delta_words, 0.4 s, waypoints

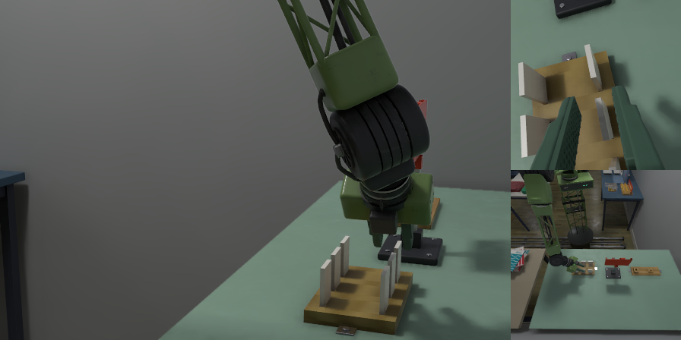R 196 276 917, 23 74 64, 94 0 -34, 30. Base. Camera 365, 0 18 98, 100 0 0

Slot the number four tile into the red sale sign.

R right 1 down 27 near 1 B500500500
